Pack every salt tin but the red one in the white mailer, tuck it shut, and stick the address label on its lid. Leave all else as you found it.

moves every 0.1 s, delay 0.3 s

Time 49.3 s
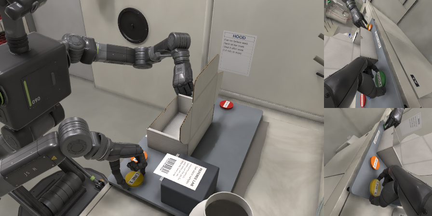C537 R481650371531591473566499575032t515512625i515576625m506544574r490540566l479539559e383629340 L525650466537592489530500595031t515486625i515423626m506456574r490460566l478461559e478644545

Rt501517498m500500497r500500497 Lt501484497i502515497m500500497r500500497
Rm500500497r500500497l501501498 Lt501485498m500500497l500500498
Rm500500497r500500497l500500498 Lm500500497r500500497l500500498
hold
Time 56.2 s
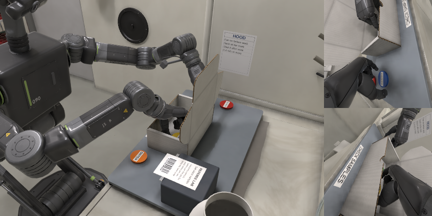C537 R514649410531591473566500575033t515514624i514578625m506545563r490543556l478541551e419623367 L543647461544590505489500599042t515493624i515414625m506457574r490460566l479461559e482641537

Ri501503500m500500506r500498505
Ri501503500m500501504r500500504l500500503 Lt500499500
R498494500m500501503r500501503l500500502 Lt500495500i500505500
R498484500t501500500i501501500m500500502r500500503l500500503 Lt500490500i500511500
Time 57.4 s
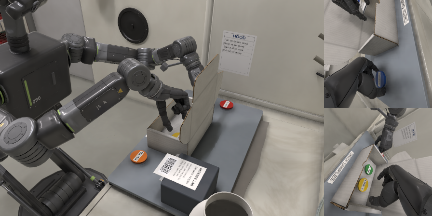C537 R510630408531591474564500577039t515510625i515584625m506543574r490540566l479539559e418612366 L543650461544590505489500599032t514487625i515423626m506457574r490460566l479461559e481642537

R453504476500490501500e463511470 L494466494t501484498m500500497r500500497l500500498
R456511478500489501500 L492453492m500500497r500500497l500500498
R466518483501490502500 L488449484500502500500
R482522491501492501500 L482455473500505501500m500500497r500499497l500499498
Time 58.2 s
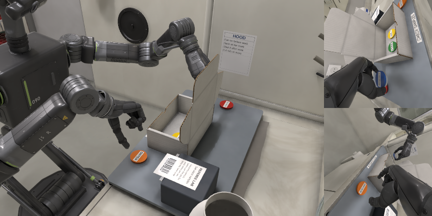C537 R479632392536592484542500591042t515508625i515586625m506543574r490540566l479539560e394621345 L538629454544590504492500600029t515485624i514425625m506457567r490460559l479460554e486632528

L475512458499511501500
L483529470499508501500
L491541482500505501500t501485498i501516497m500499499r500499499
L497540493
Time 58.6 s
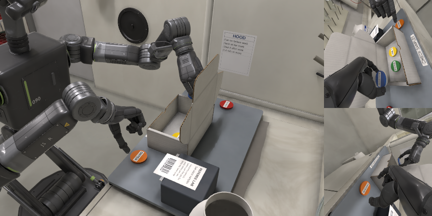C537 R480634392536592484540500592042t515508625i515586625m506543574r490540566l479539560e394622345 L529625437541591498506499600029t514485624i515425626m506457564r490459558l479459552e488628514

L499532498
L499521501
L499511501
hold
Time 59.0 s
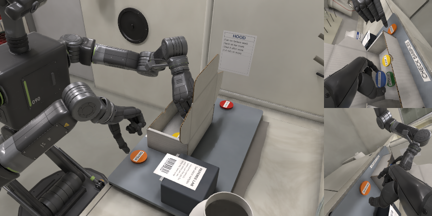C537 R479635392536592484540500592042t515508625i515586625m506543574r490540566l479539560e394622345 L523640425540592494516500599030t514485624i515425626m506455563r490458556l478458551e486636511

hold
hold
hold
hold
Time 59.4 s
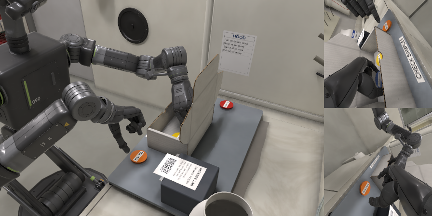C537 R479634392536592484540500592042t515508625i515586625m506543574r490540566l479539560e394622345 L523646425540592494516500599030t514485624i515425626m506455562r490458556l478458551e485640513

L500499501
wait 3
R502510499 Lt500492499i501508499
R505522498 Lt501500500i500501500
R506530498 Lt500501500i500499500
R506530498500500499500 Lt500501500i500498500
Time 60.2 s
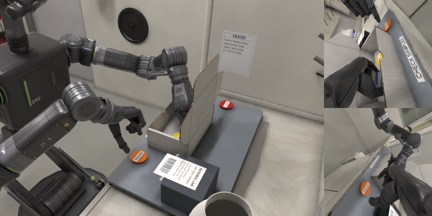C537 R479634392536592484540500592042t515508625i515586625m506543574r490540566l479539560e394622345 L523646425540592494516500599030t514485624i515425626m506455562r490458556l478458551e485640513

R503525499 Lt500502500i500498500
R500518500 Lt500502500i500497500
R499508501 Lt500507500i500491500m500501504r500500503l500500502
Lt500505500m500502507r500501504l500501503
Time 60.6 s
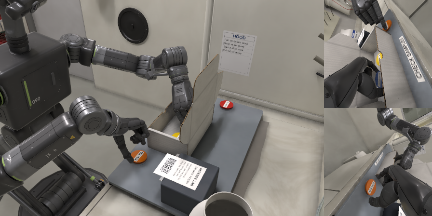C537 R482644391535592484540500592042t515508625i515586625m506543574r490540566l479539560e393628345 L523646425540592494516500599033t514487624i514423626m506455562r490458556l478458551e485640513

Lt501503500m500501508r500503505l501502506
Li501499500m500500507r500501506
Lm500500505l500500503
Rt501505500i500494500 L499493501t500506500i500494500r500499503l500500502
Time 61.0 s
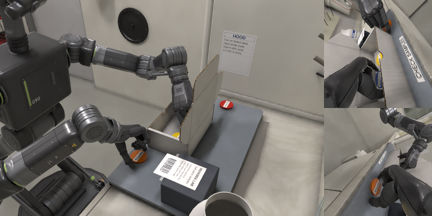C537 R482650391536592484540500592042t515508624i515586625m506543574r490540566l479539560e392631345 L523646425540592494516500599042t514492624i514415626m506456566r490458559l478459553e485640513

Rt500511500i500488500 L499482501t500508500i500492500r500500502l500500502
R499501500t500512500i500488500 L499468501499500500500l501501502
Rt501511500i500488500 L499456503498499500500
Rt501499500i500499500 L500451508495497502500
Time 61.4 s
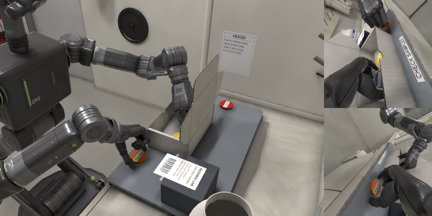C537 R482650391536592484540500592041t515508624i515585625m506543574r490540566l479539560e392631345 L523645425540592494516500599044t515494624i515413626m506457574r490459564l478460557e485640513

Rt502504499i501493499m500500499r500500499l500500499 L500455515491493504500
Rt502509499i502488498m500500497r500500497l500500497 L501464521488491506500
Rt502513498i502485497 L501471524486490506500
R499494500m500500497r500500497 L501476525486490506500
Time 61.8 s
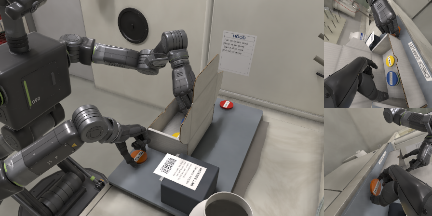C537 R482650391537592484540500592030t514515625i514577626m506543574r490540566l479539560e392631345 L523630427539592491514503599054t515500624i515406626m506457574r490460566l479461559e487632511

R499483500t502516498i502485498m500500497r500500497l501501498 L501479525486490506500
R500466500m500500497l501501498 L501480524486490506500
R500452501m500500497r500500497l501501498e511473503 L500480524486489506500
R508449507500501500500m500500497r500500497l500500498e518469508 L500480524486489506500
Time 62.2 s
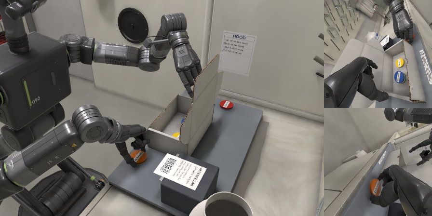C537 R482650391536592484540500592030t514515624i515575625m506543571r490540563l479539557e392631345 L523617435533592479500522598054t515500624i515406626m506457574r490460566l479461559e487632518

R520456515500504500500 L500481524486490506500
R534471523499506500500m500500497r500501497l500500498 L501481524486490506500
R543485528499507499500 L501481524486490507500
R547496530500507499500 L501482522487491506500e494504518
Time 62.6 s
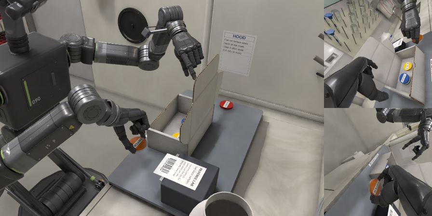C537 R484633391536592484540500591029t515515624i515575626m506543567r490540560l479540554e397621346 L524609444530589466483541590054t515500624i515406626m506457574r490460566l479461559e486635527

R547501531500508499500m500501498r499501499l500501499 L500485518489492505500
R540512526499507498500 L498488512493494503500
R530530518499505498500
R517541508500503499500r500502499l500501499 L498497500499499500500
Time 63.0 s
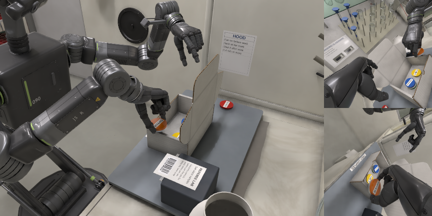C537 R500626402534592481548500588029t515515624i515575626m506543564r490541557l479540552e412613359 L525602454528584452466555577054t515500624i515406626m506457574r490460566l479461559e483638535

R507541501 L499499498
R501531499e497517496
R499521499e497511496
R498512500500500499500e498507498
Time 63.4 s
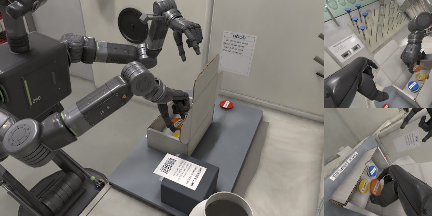C537 R513636410533592477555501584030t515515624i515575626m506544563r490542556l478542551e420616369 L525599457528581448461559571054t515500624i515406626m506457574r490460566l479461559e482638537

hold
hold
hold
hold
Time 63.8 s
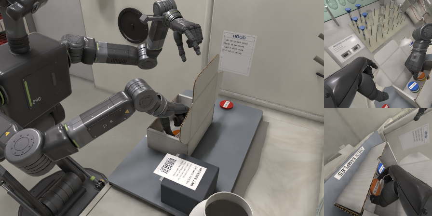C537 R514646410534591477555500584030t515515624i515575626m506544563r490543556l478542551e419621367 L525599457528581448461559571054t515500624i515406626m506457574r490460566l479461559e482638537

hold
hold
L498499499
L497499498
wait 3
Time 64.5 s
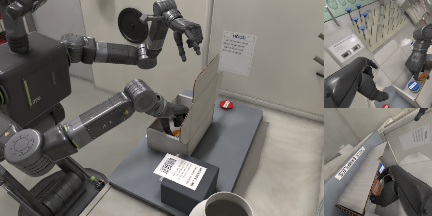C537 R514646410534591477555500584030t515515624i515575626m506544563r490543556l478542551e419622367 L525599457528581448461559571054t515500624i515406626m506457574r490460566l479461559e482638538

Rt500508499i501492499 L499498498
Rt500501500i500499500 L499497497
Rt500499500i500501500 L499496495500499500500
R499498500t500498500i500502500 L499496495499499499500
R499488500t500498500i500502500 L499495494499498499500
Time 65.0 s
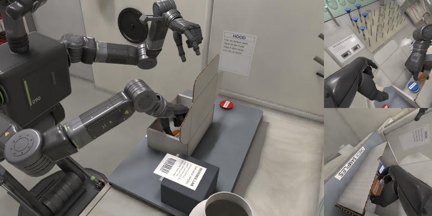C537 R514646410534591477555500584030t514515624i515575626m506544563r490543556l478542551e419622367 L525599456528581448461559571054t515500624i515406626m506457574r490460566l479461559e482638537

R499474500t500497500i500502500 L499495493499498499500
R498457499502502498500t500493500i500509500m500499504r500498504l501498502 L498493491499498499500
R497449498503505497500t500488500i500514500m500500506r500499503l500499502 L498494491499498499500
R496450496506509495500t501488500i500514500m500500506r500498507l500499504 L499493489499497499500
